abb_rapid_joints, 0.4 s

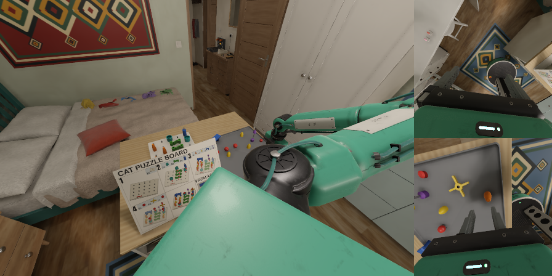R joints 73 132 -111 112 -91 54 -82, 103 -692 103, 1 0 -100, -86 50 -1, 38. L joints 141 67 -125 99 110 -100 28, 518 460 447, 0 0 -100, 0 -100 0, 110. Torso joints 736. Base. Head -55 43. Camera 99 -68 695, 42 -60 -68, -82 -57 0
T_ROB_R: MoveAbsJ [73.1,131.6,-110.8,111.5,-91.2,54.3,-81.5], vmax, fine, tool0;
T_ROB_R: g_MoveTo 38.0;
T_ROB_L: MoveAbsJ [141.1,67.1,-125.2,98.8,109.9,-100.0,27.5], vmax, fine, tool0;
T_ROB_L: g_MoveTo 110.0;
Set_torso [735.9];
Set_base [0.0,0.0,0.0];
Set_head [-55.1,43.0];

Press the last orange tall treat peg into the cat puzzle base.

T_ROB_R: MoveAbsJ [73.5,132.9,-114.4,110.0,-91.0,51.4,-85.4], vmax, fine, tool0;
T_ROB_L: MoveAbsJ [141.0,67.0,-125.2,98.7,109.9,-100.0,27.5], vmax, fine, tool0;
